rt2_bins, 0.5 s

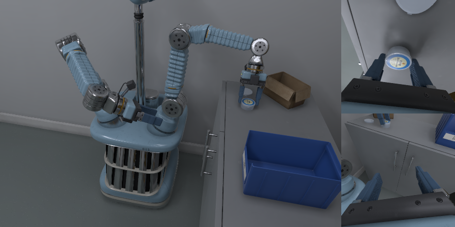R 394 182 46, -29 86 -43, 86 43 28, 80. L 173 532 30, 34 0 -94, 0 100 0, 59. Camera 1114 349 621, -79 -12 -60, -19 98 4

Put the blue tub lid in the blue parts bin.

0 126 184 116 158 163 98 38 154 108 150 128 128 128 122
